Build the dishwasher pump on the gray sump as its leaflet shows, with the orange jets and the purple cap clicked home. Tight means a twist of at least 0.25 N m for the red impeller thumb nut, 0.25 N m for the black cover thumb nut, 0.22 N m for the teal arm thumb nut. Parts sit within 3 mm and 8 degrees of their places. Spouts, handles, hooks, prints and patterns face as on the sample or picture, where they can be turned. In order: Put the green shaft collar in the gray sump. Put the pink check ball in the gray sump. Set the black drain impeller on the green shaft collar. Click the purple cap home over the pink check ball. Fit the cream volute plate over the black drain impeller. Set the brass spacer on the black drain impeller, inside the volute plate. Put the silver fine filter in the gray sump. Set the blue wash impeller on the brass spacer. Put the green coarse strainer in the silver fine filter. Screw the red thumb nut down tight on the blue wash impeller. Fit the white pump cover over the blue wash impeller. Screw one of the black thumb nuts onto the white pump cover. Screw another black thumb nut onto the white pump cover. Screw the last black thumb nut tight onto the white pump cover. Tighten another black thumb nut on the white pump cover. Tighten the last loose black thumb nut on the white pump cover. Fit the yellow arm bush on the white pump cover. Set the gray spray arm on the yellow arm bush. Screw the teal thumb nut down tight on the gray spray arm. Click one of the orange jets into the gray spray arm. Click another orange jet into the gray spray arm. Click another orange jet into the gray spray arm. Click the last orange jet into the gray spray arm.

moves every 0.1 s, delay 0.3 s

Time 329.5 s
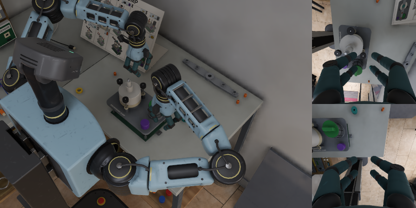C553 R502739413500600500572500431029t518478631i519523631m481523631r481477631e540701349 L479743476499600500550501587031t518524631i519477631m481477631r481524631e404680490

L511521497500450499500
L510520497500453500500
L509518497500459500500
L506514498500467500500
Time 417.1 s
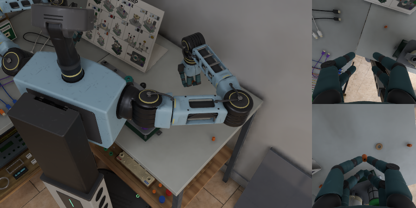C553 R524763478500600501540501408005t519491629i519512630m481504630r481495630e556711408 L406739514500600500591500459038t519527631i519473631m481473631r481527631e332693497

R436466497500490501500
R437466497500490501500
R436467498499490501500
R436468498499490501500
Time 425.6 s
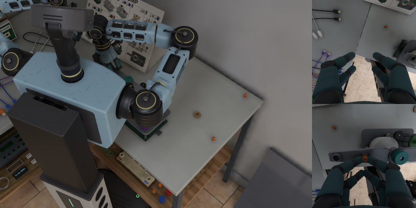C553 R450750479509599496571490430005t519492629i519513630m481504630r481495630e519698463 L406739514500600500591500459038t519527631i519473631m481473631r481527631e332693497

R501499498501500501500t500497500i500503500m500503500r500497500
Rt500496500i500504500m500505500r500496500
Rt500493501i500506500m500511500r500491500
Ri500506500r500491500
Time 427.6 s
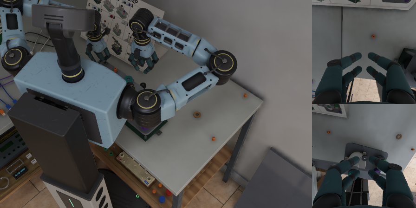C553 R487739476500600500589501455019t518483631i519518631m481518631r481482631e549702434 L435777517499600500581501441009t519514629i519489628m481490628r481511628e363698516

L512519500501503498500
hold
R499499499
hold
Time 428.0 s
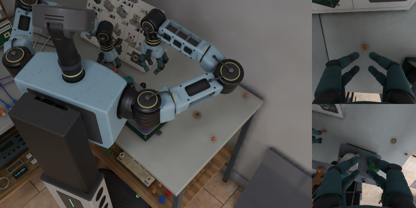C553 R493739476499600500591501460019t518483631i519518631m481518631r481482631e551703430 L443789518499600499577500436021t519519631i519482631m481481631r481518631e373704518

hold
hold
L498507500
L497514500
L497519500
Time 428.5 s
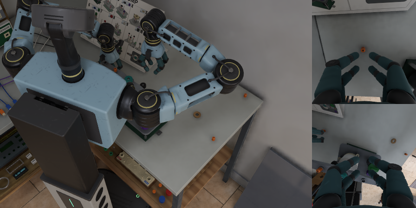C553 R493739476499600500591500459019t518483631i519518631m481518631r481482631e551703430 L444790518500600500577500436021t519519631i519481631m481481631r481519631e373704518

L498520500
L498518499
L499515499
L499509499
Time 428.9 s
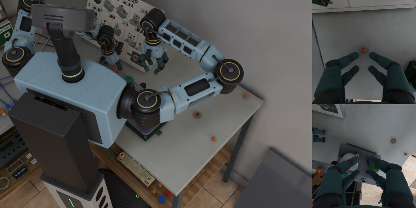C553 R492739476499600500591500459019t518483631i519518631m481518631r481482631e551703430 L443795518500600500577500436021t519519631i519481631m481481631r481519631e374707518

hold
L499502499
Lt500495500i500504500m500505500r500496500
hold
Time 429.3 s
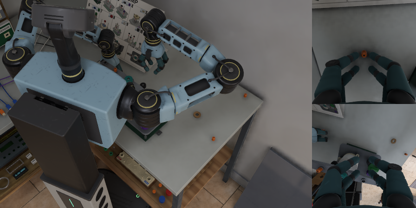C553 R492739476499600500591500459019t518483631i519518631m481518631r481482631e551703430 L443799518500600500577500436021t519519631i519481631m481481631r481519631e375709518

Lt500495500i500504500m500505500r500496500
Lt500495500i500504500m500505500r500496500
Lt500495500i500504500m500505500r500496500
Lt500497500i500502500m500505500r500496500
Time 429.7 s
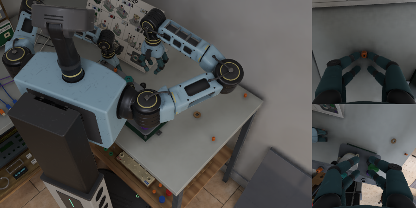C553 R492739476499600500591500459019t518483631i519518631m481518631r481482631e551703430 L443799518500600500577500436013t519514631i519485631m481485631r481515631e375709518

Lt500501500i500499500m500505500r500496500
Lm500505500r500496500
Lm500505500r500496500
Lr500496500
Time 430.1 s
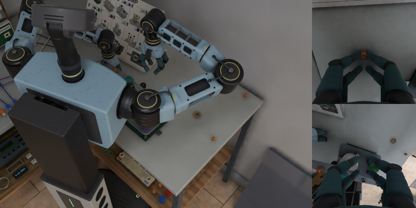C553 R492739476499600500591500459019t518483631i519518631m481518631r481482631e551703430 L443799518500600500577500436010t519511632i519485631m481490631r481511631e375709518

Li500501500r500496500
Lt500493497i500510496m500509495r500492496
Lt500481491i500527487m500525484r500476485
Lt500473484i500538474m500537471r500464472
Lt500472483i500540471m500538468r500463469
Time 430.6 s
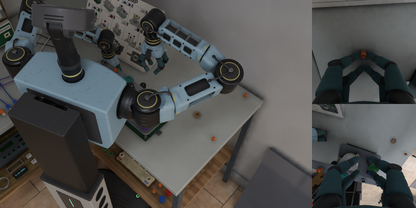C553 R492739476499600500591500459019t518483631i519518631m481518631r481482631e551703430 L443799518500600500577500436011t519513631i519485631m481494632r481508631e375709518

hold
Lt500474484
hold
hold
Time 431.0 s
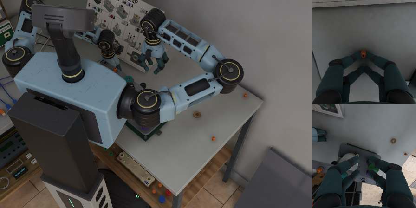C553 R492739476499600500591500459019t518483631i519518631m481518631r481482631e551703430 L443799518500600500577500436005t519509630i519487630m481496630r481506630e375709518

L499489499e500492501
L499477498
L499459497
L499446495
L499435493
L498429491500501501500
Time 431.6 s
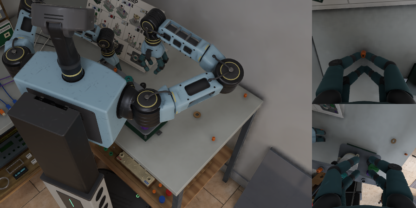C553 R492739476499600500591500459019t518483631i519518631m481518631r481482631e551702430 L443794518500600500577500436005t519509630i519487630m481496630r481506630e373705518

L498426490
L498425489e490468492
L498425487e491469491
L497428482499501500500e492468489
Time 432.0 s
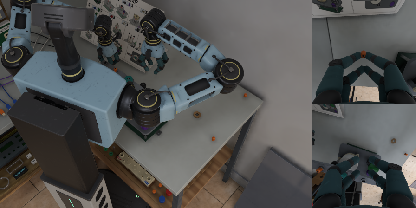C553 R492739476499600500591500459019t518483631i519518631m481518631r481482631e551702430 L442773516500600501576500435005t519509630i519487630m481496630r481506630e369696517

L495439469499502500500e493473490
L493453454499503500500
L491471444499504501500
L490485441500504501500
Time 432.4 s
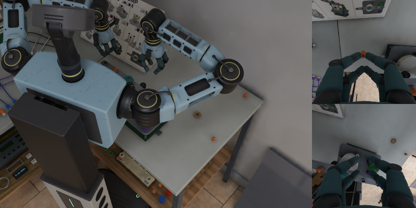C553 R492739476499600499591500459019t518483631i519518631m481518631r481482631e551703430 L442750511501600500576500434005t519509630i519487630m481496630r481506630e365686514

L491495450500504501500
L493501461
L496502476
hold
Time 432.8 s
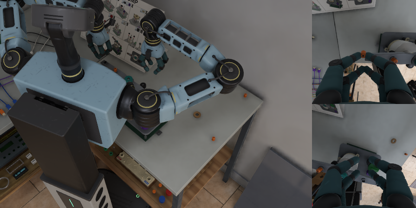C553 R492739476499600500591500459019t518483631i519518631m481518631r481482631e551702430 L439743494500600501573500431005t519509630i519487630m481496630r481506630e365681512

hold
L499500498499500500500
Lt500475485i500540470
hold
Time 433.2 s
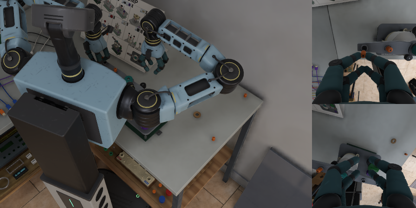C553 R492739476499600499591500459019t518483631i519518631m481518631r481482631e551702430 L438744488500600501572500430005t519509630i519487630m481496630r481506630e366681512

L500501499
L501502500501500501500
L502504500
L502505500502500501500
L502506500502500501500
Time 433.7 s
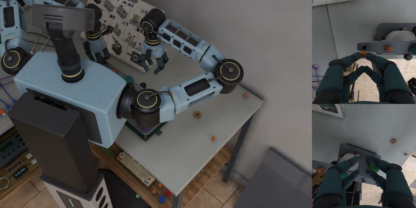C553 R492739476499600500591500459019t518483631i519518631m481518631r481482631e551702430 L438744488500600500572500430005t519509630i519488630m481496630r481506630e366681512

L502506500503500501500
L502506500
L502506500
L501506500501500500500
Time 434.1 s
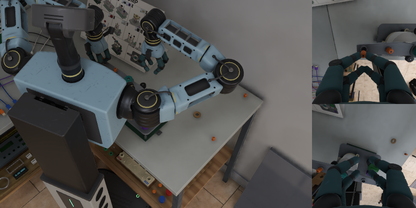C553 R493739476499600500591500459019t518483631i519518631m481518631r481482631e551702430 L439745489499600502572502431005t519509630i519488630m481496630r481506630e368681512

L501506500e504499500
L500506500
L499505499
L499504499499500499500
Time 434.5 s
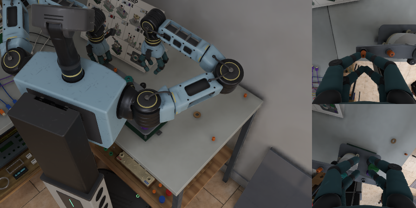C553 R493739476499600500591500459019t518483631i519518631m481518631r481482631e551702430 L440747489498600504572504431005t519509630i519488630m481496630r481506630e370681513

L499504499
L499504500498500498500
L499505500498500498500
L499505500
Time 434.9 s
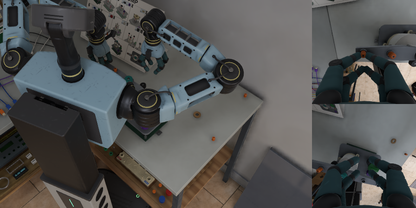C553 R492739476499600500591500459019t518483631i519518631m481518631r481482631e551702430 L440749489498600503572504431005t519509630i519488630m481496630r481506630e370681513

L499506499499500499500
L499507499
L499509500
L498511500
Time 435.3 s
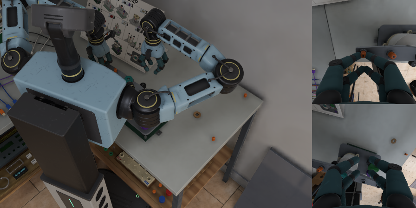C553 R492739476499600500591500459019t518483631i519518631m481518631r481482631e551702430 L439750489500600502572501431005t519509630i519488630m481496630r481506630e368683513

L499500500500500500500
Lt500474484i500539471
hold
L499501500499500501500
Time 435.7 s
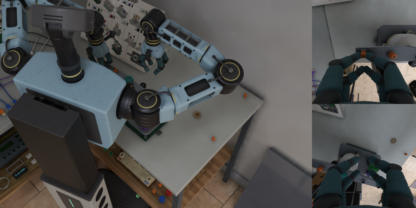C553 R492739475499600500591500459019t518483631i519518631m481518631r481482631e551702430 L440751489501600502572500431005t519509629i519488630m481496630r481506630e368683513

L499501499
hold
hold
L499500498501500502500
